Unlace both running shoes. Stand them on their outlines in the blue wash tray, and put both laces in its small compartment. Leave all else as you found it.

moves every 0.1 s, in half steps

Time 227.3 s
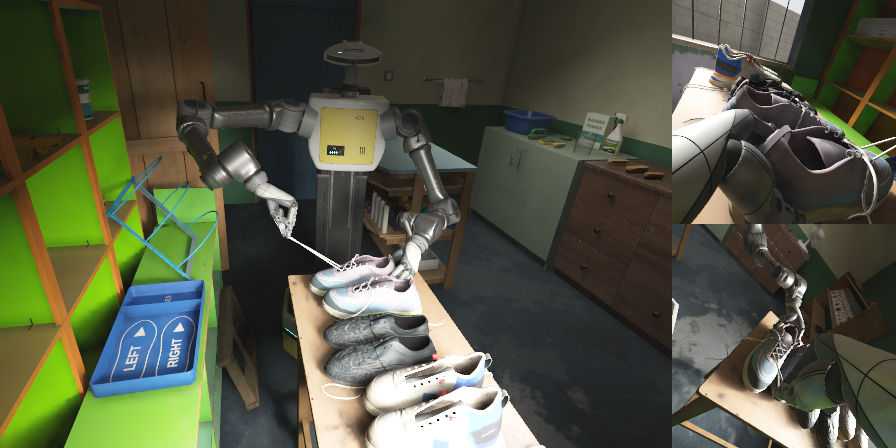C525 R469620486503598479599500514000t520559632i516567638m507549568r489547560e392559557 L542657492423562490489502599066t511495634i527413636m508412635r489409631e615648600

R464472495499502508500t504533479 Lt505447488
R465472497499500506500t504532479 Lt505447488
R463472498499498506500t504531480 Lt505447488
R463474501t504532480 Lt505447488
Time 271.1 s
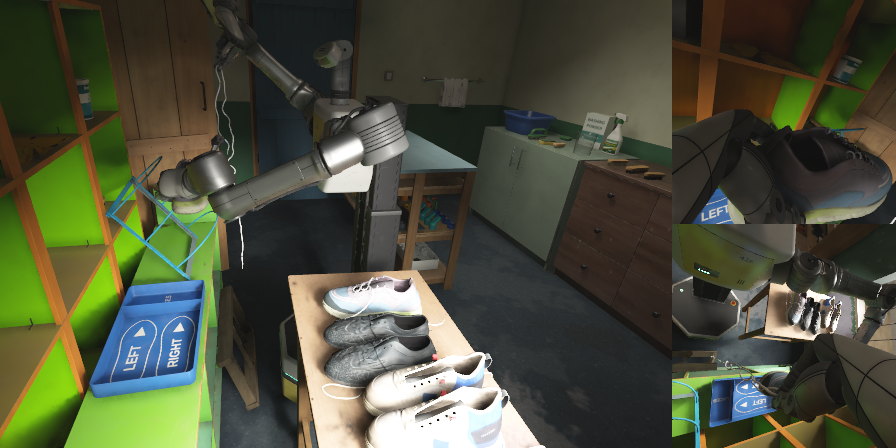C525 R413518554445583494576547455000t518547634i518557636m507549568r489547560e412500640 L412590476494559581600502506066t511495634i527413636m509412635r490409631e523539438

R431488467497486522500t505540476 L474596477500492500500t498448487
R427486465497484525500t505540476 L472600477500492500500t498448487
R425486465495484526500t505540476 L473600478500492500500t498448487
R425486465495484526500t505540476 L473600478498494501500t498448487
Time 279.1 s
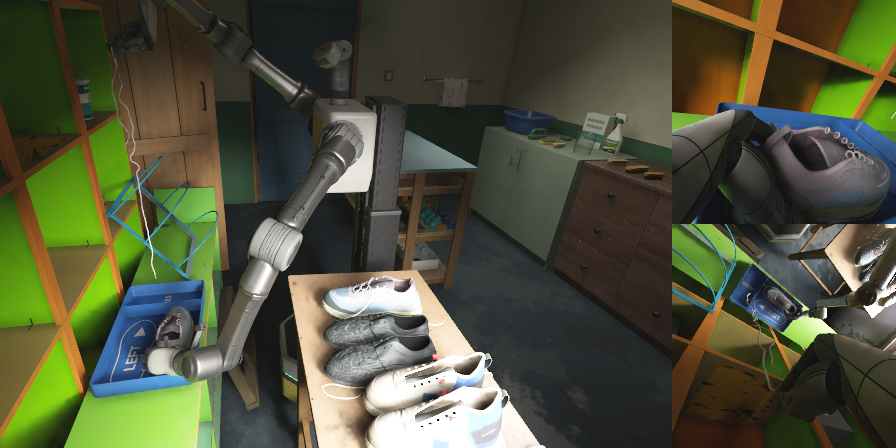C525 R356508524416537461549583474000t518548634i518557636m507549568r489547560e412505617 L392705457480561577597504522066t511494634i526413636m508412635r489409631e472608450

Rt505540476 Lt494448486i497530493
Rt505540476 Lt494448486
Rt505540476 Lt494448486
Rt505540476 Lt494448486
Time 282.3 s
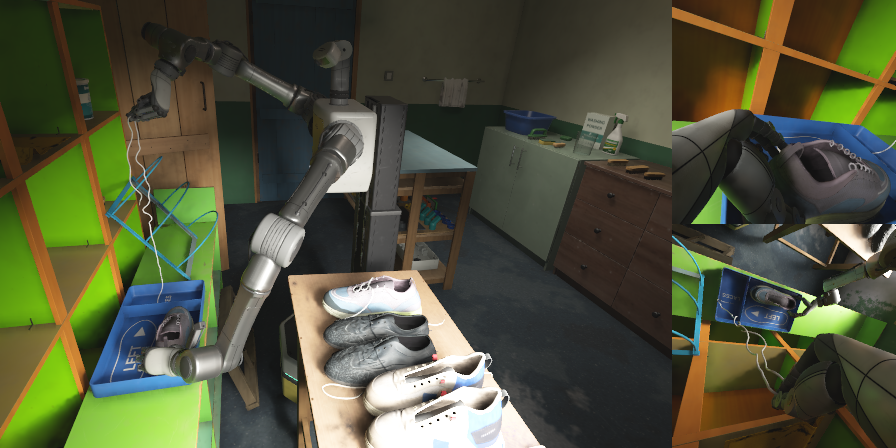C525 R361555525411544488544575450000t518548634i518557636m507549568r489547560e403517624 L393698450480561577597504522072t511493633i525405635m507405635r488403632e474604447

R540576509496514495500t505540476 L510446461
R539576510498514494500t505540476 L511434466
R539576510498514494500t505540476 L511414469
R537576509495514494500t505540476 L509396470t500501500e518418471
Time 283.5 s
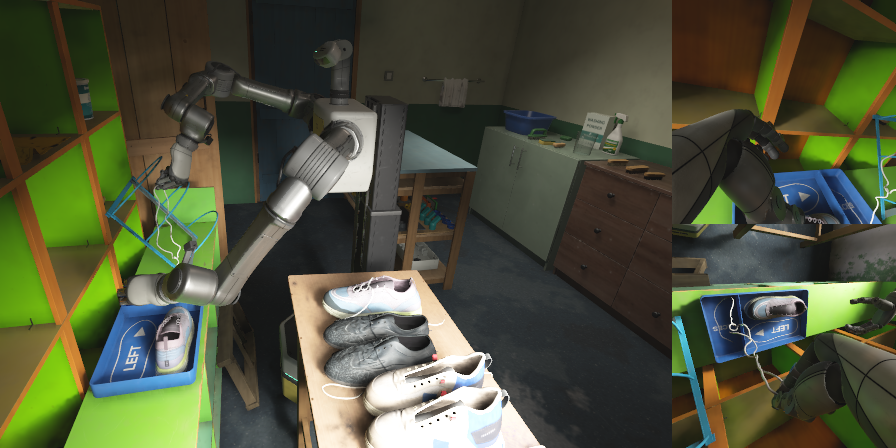C525 R369606527417554512532566432000t518548634i518557636m507549568r489547560e397534617 L397637444479562576597503524071t511493634i525405635m506406635r489405632e495555434

R465574491496514495500t505540476 L502388542499498498500
R463574491495514496500t505540476e495558474 L502388542498498497500
R461572492495514496500t505540476e498556474 L502388542500498497500
R461572492495512496500t505540476e498562474 L504392540500498497500
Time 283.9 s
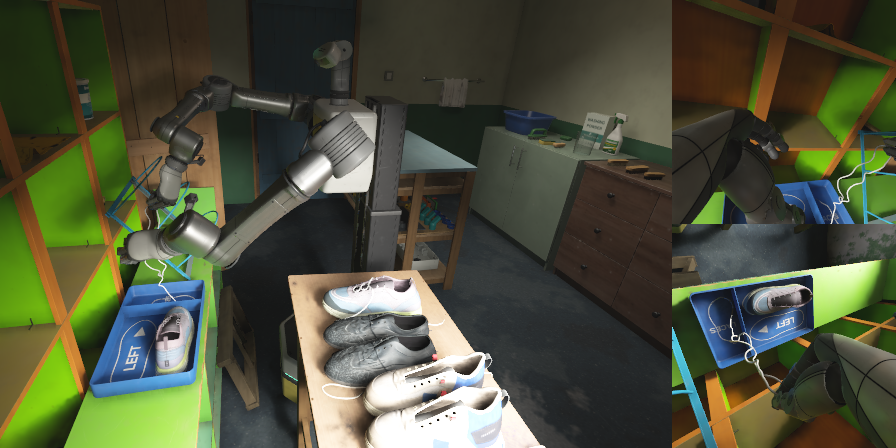C525 R361622525420557520527563427000t518548634i518557636m507549568r489547560e396546612 L397614452478563574596501527071t511493634i525405635m506406635r489405632e507544435

R464574493495512496500t505540476e499564473 L503402536499498498500
R467576493495512496500t505540476 L502416529499498498500
R469578493495512496500t505540476 L502436522
R478580494495512496500t505540476 L501460512
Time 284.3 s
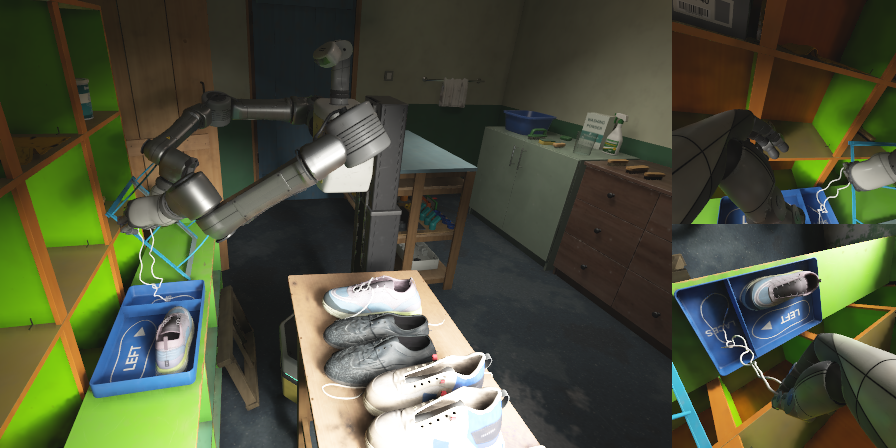C525 R355639523424560526522560423000t518548634i518557636m507549568r489547560e396558607 L397599457478565573596501529071t511493634i525405635m506406635r489405632e515539437

R489582499498512497500t505540476 L502480506
R498582501496512498500t505540476 L502494503
R507582502496512498500t505540476
R514582505495512496500t505540476
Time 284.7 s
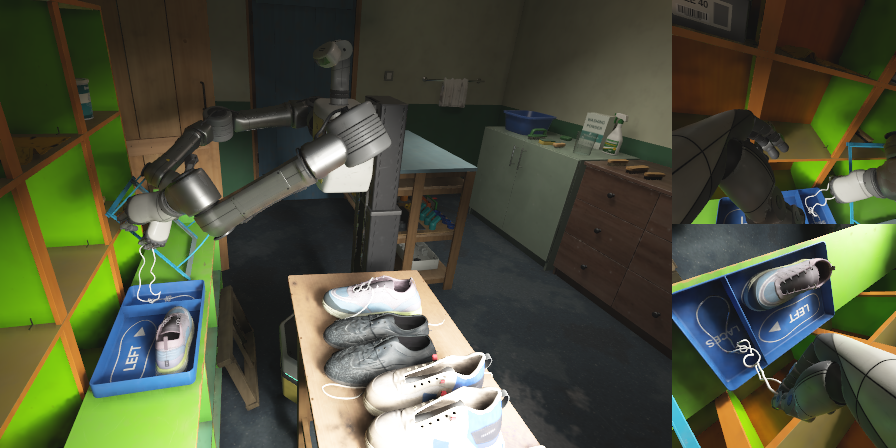C525 R354657523429563532516558420000t518548634i518557636m507549568r489547560e398571602 L398598457478564574596500528071t511493634i525405635m506406635r489405632e515539437

R519582505495510496500t505540476
R523580507496510498500t505540476
R526580508498510497500t505540476
R529578508498510497500t505540476
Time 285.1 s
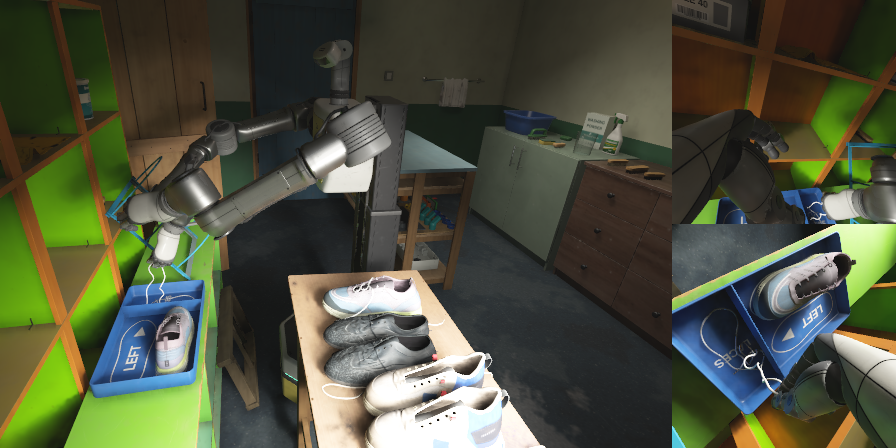C525 R359675524433565536511556418000t518548634i518557636m507549568r489547560e401582599 L398598457478564574596500528071t511493634i525405635m506406635r489405632e515539437

R532578508498508497500t505540476
R530576509496508498500t505540476
R529576508496508498500t505540476
R523564507496508498500t505540476e525564493
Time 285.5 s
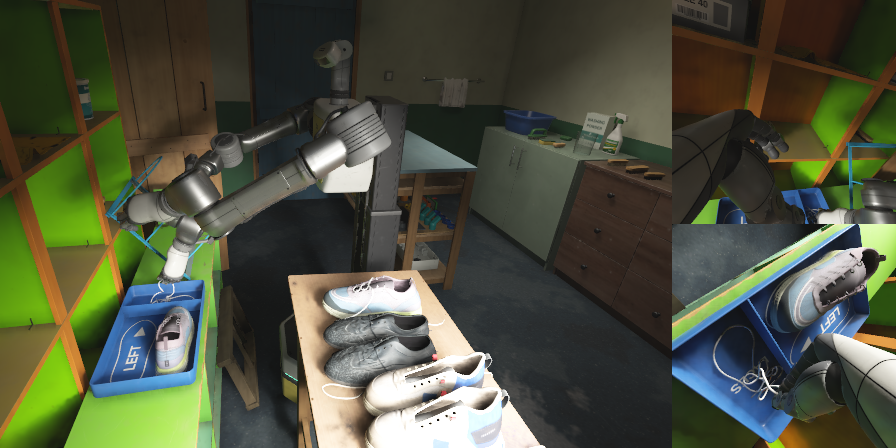C525 R365691526437567539507554416000t518548634i518557636m507549568r489547560e406593597 L397598457478564574596500528071t511493634i525405635m506406635r489405632e515539437

R519550505498506497500t505540476e524562499
R511532504499504498500t505540476e520544500
Rt505540476
Rt505540476
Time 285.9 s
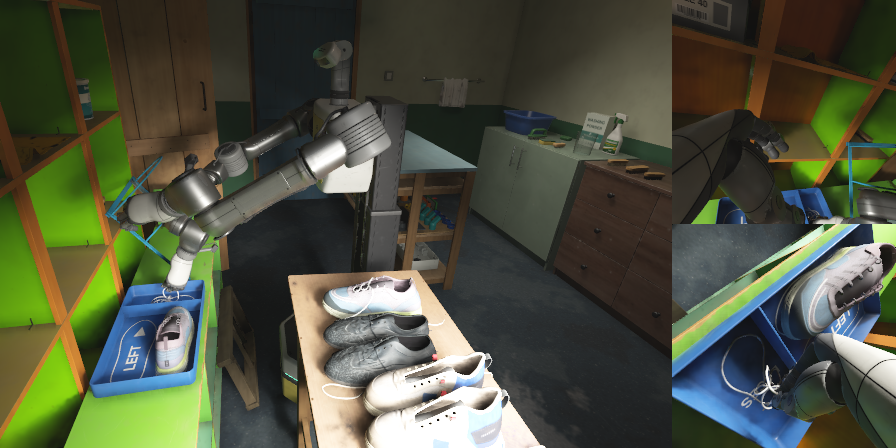C525 R367697526439568540505554416000t518548634i518557636m507549568r489547560e409602597 L397598457478564574596500528071t511493634i525405635m506406635r489405632e515539437

R502496503t505540476
Rt505540476
Rt505540476
Rt505540476
Rt505540476
R500496500t505540476
Rt505540476
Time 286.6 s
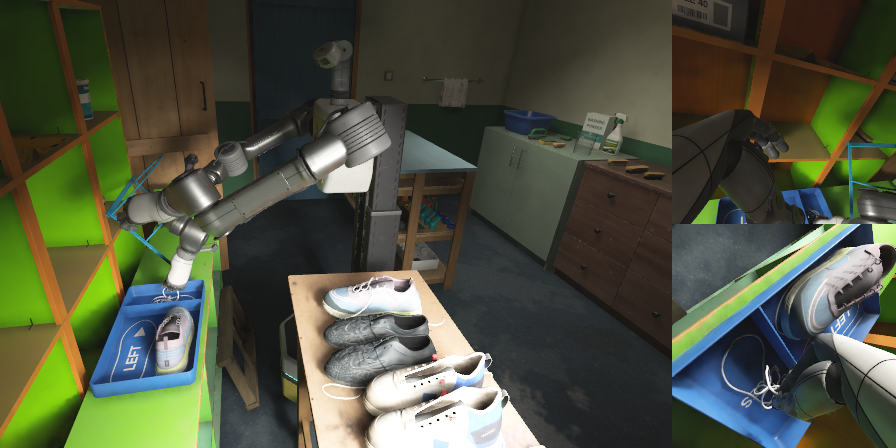C525 R367697526438568540505554416000t518548634i518557636m507549568r489547560e409602597 L397598457478564574596500528071t511493634i525405635m506406635r489405632e515539437

Rt505540476
Rt505540476
Rt505540476
Rt505539477i509458474
R502498506t501521489i504474487m500499503r500499502
R501500507t496484501i500508500m500498508r500497507e504514505
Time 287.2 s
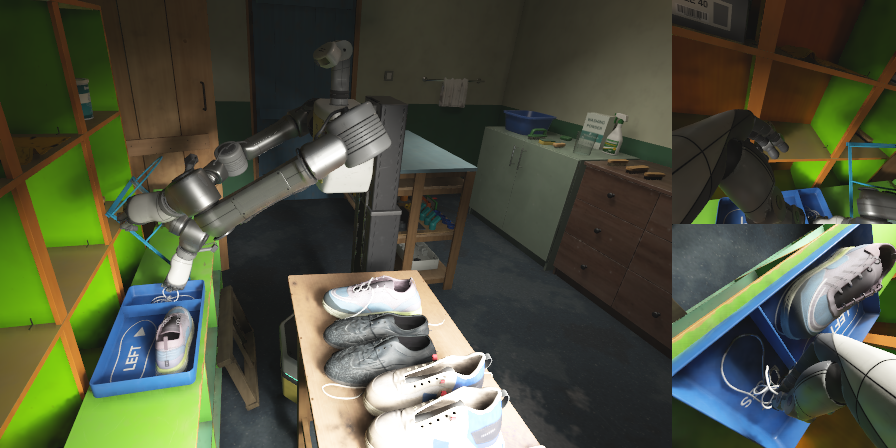C525 R367697526438568540505554416000t518546634i519556636m507548569r489546561e409602597 L398598457478564574596500528071t511493634i525405635m506406635r489405632e515539437

R502502509t493460501i498538501m500499508r500498507e505518506
R503504508t493458501i497549500m500500507r500497508e505516506
R503502508t494464498i498539498m500500506r500499506e505514504
R502502506t498484498i500515498e505512504
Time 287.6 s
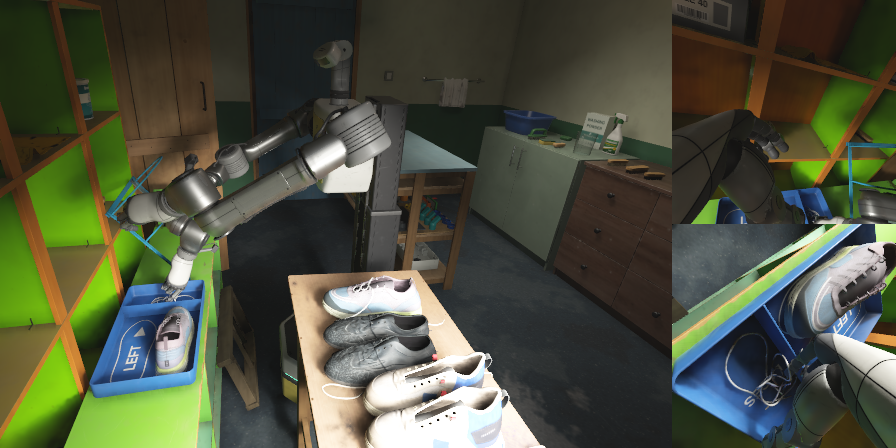C525 R367698527438568540505554416055t511503635i516602635m507547579r489543571e409604600 L397598457478564574596500528071t511493634i525405635m506406635r489405632e515539437

R501498507i500502499e504512505
R502496509e502512509
R501488504i500499500
R502480499
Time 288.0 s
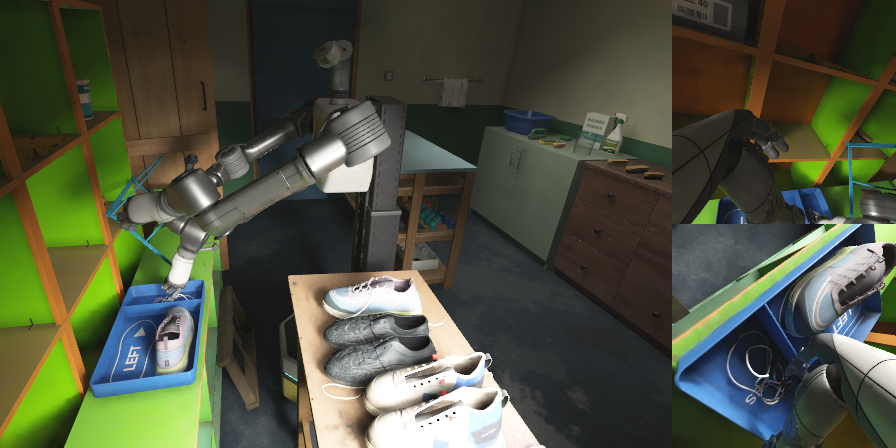C525 R367697528438568540505553416059t510500634i516602635m507547580r489543572e408606602 L397598458478564574596500528071t511493634i525405635m506406635r489405632e515539437

R502474496
R502474496
R502476493
R502476493
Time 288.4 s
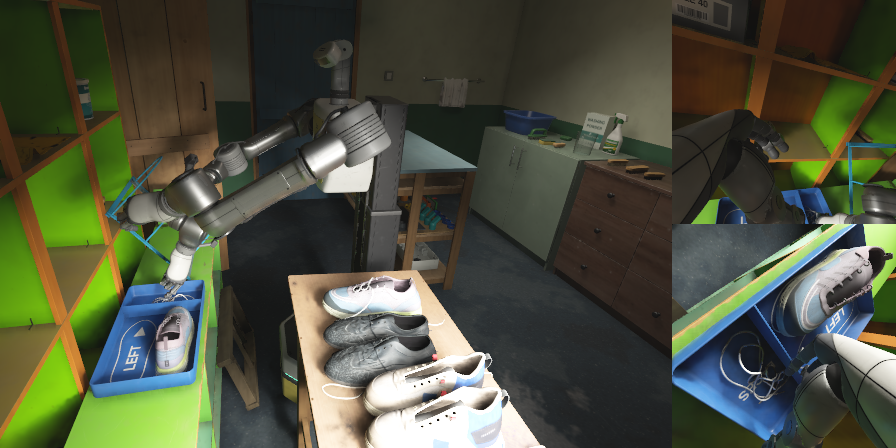C525 R367692526438568540505553416059t510500634i516602635m507547580r489543572e407603602 L397598457478564574596500528071t511493634i525405635m506406635r489405632e515539437

R504470492
R504460489
R507444479
R507428469
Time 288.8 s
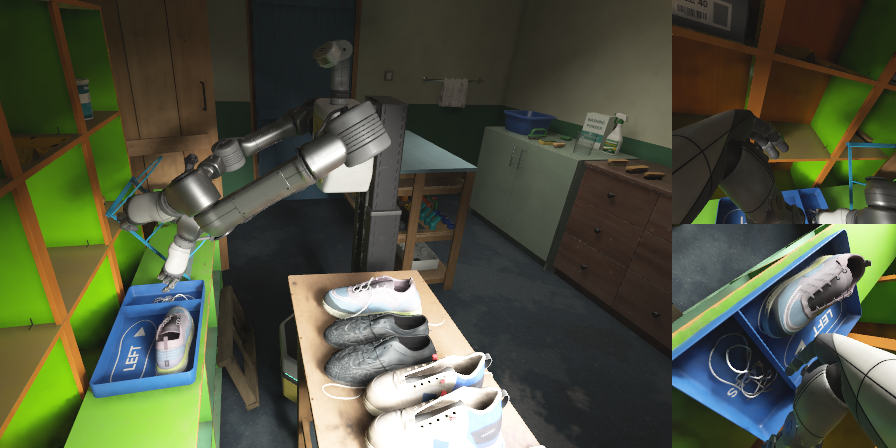C525 R367683523438568539505553416058t510500634i516602635m507547580r489543572e406599601 L397598458478564574596500528071t511493634i525405635m506406635r489405632e515539437

R510410461
R515398458
R516390465498502497500
R515386473492502493500
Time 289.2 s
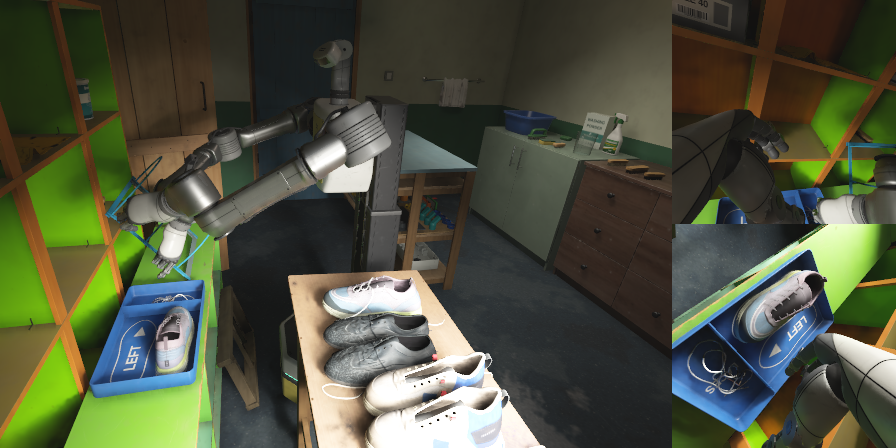C525 R370662514440570539505552415058t510500634i516602635m507547580r489543572e404588597 L398598457478564574596500528071t511493634i525405635m506406635r489405632e515539437

R513382487489502489500
R512380499485502484500 L501496504
R512378509481504479500
R513378513476504476500
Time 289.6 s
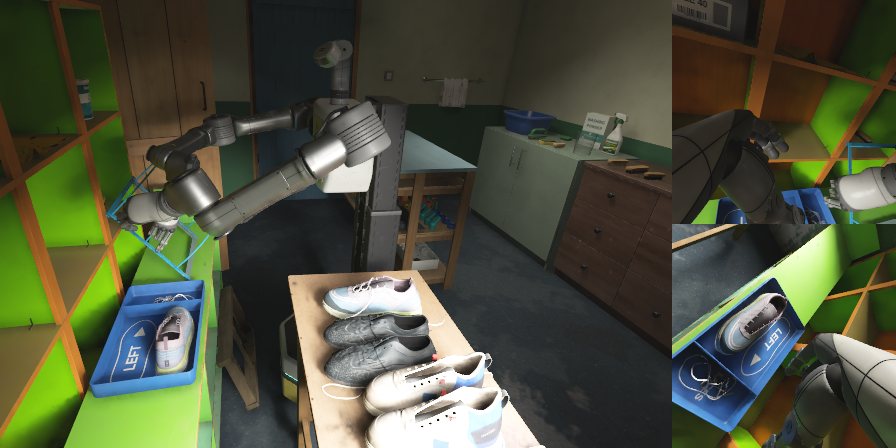C525 R373638513449581530510540409058t510500634i516602635m507547580r489543572e398577603 L397598458478564574596500528071t511493634i525405635m506406635r489405632e515539437

R512380519473504472500
R510380523472504471500
R510382525471504469500
R511384527471504469500
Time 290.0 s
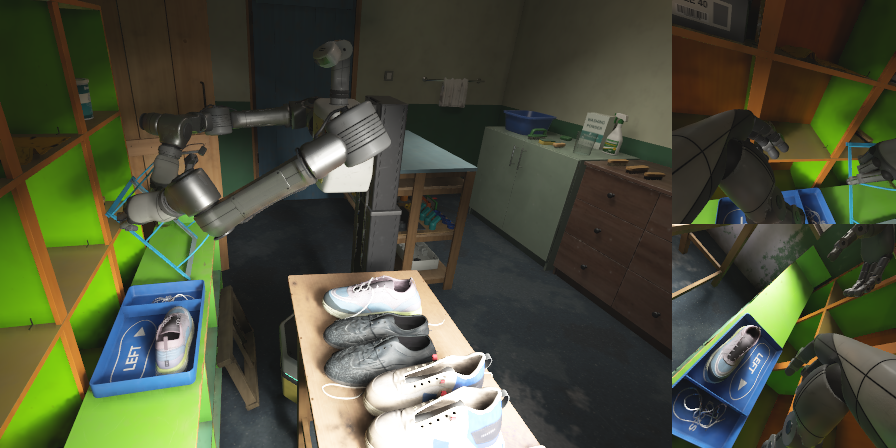C525 R376614516468594513514519403058t510500634i516602635m507547580r489543572e393572616 L397598458478564574596500528071t511493634i525405635m506406635r489405632e515539437

R509384528471506469500
R511386527471506469500
R511396524475504471500e492484539
R509408518479502476500e495480529
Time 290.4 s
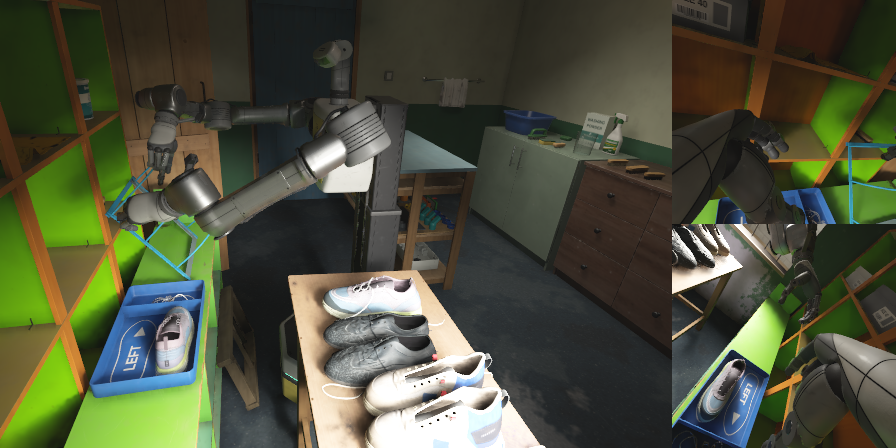C525 R379591520487599496513497401058t510500634i516602635m507547580r489543572e390569627 L397598458478564574596500528071t511493634i525405635m506406635r489405632e515539437

R507428512484502482500
R505452509489502489500
R502476506495502494500
R501490504
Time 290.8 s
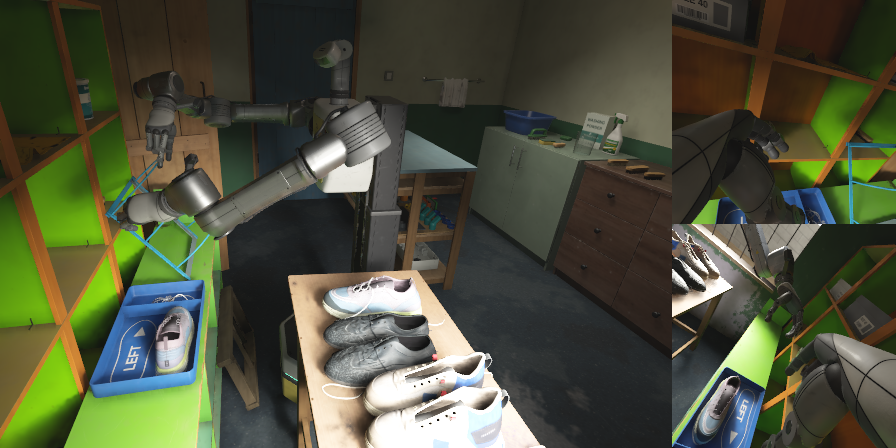C525 R380583521494599489511490401058t510500634i516602635m507547580r489543572e390566629 L397598457478564574596500528071t511493634i525405635m506406635r489405632e515539437

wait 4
R502500503
hold
hold
hold
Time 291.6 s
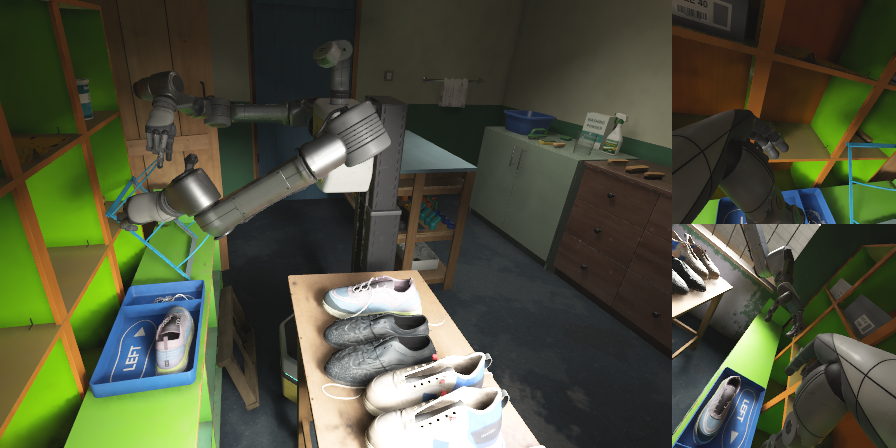C525 R380583521494599489511490401058t510500634i516602635m507547580r489543572e390566629 L397598457478564574596500528071t511493634i525405635m506406635r489405632e515539437

B500500502
B498500507
B496500515
B493500523
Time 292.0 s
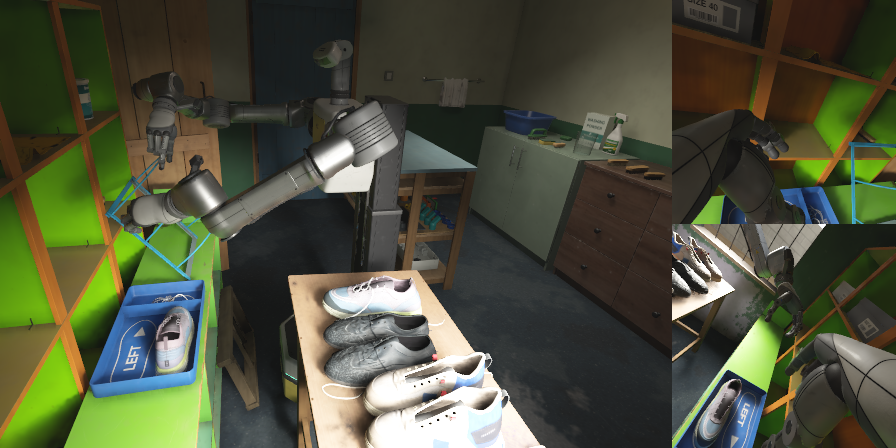C525 R383583518495599489514490402058t510500634i516602635m507547580r489543572e390566627 L402598454476564573595500531071t511493634i525405635m506406635r489405632e519539437

B491499532
B489499540
B488499547
B486499553
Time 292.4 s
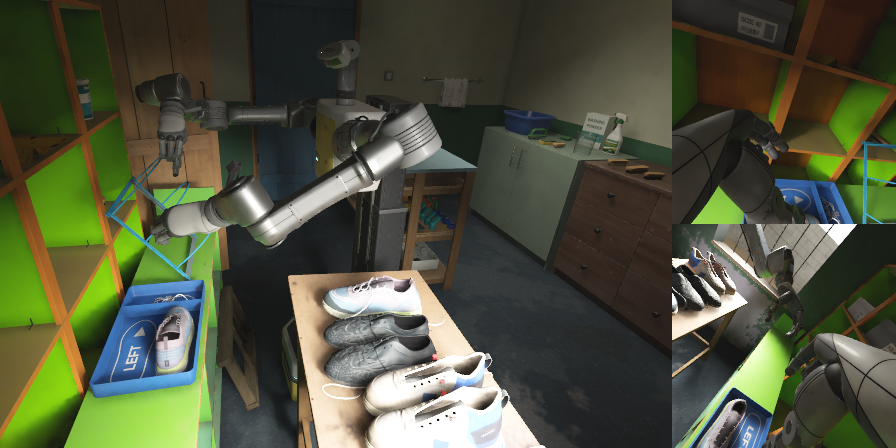C525 R398583503496599488526490404058t510500634i516602635m507547580r489543572e391566614 L424598443468564570591500542071t511493634i525405635m506406635r489405632e540539439

B484499560
B482498567
B481498572
B480498576
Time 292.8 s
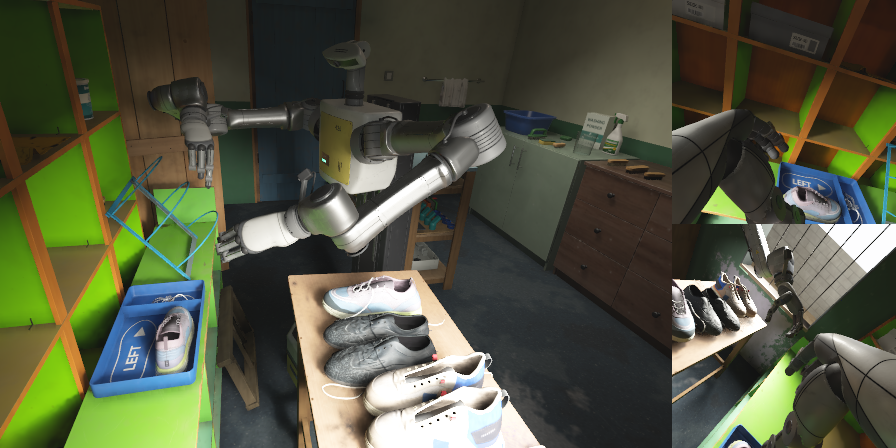C525 R424583483498599488544490411058t510500634i516602635m507547580r489543572e395566592 L462598429455564562581500559071t511493634i525405635m506406635r489405632e575539448

B479498579
B478497583
B477497585
B477498587
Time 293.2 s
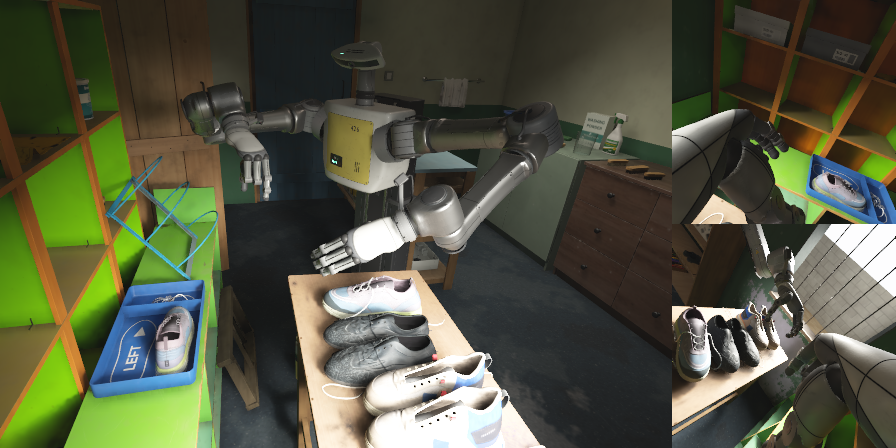C525 R461583467501599488564490424058t510500634i516602635m507547580r489543572e407566566 L511598424441564549564500577071t511493634i525405635m506406635r489405632e616539469

B477498587
B477497587
B477497586
B478498583
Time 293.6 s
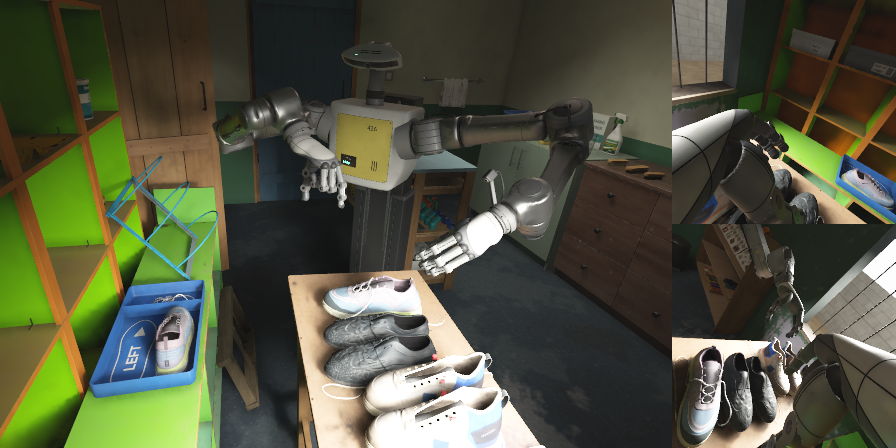C525 R503583460504599489581490442058t510500634i516602635m507547580r489543572e426566542 L562598430431564533543500590071t511493634i525405635m506406635r489405632e652539500

B479498580
B479498577
B480498573
B482498569
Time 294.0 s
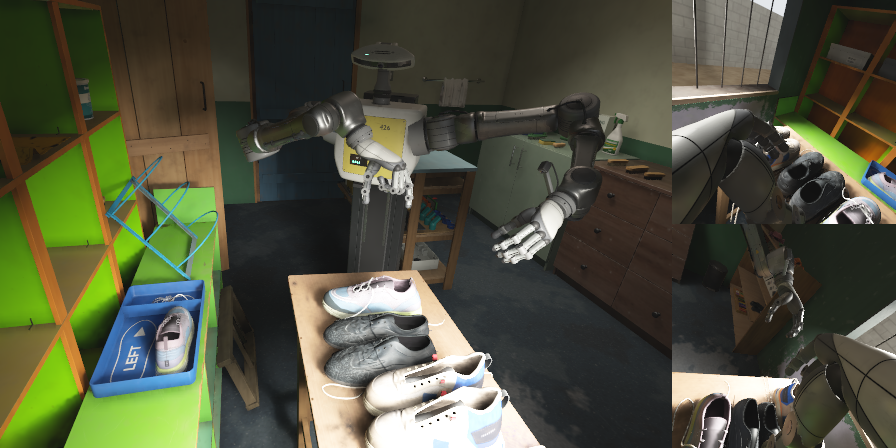C525 R540583463506599490592490461058t510500634i516602635m507547580r489543572e447566525 L604598447425564517522501597071t511493634i525405635m506406635r489405632e677539535

R498498504 B484498563
B485498556
B487499549
B489499543
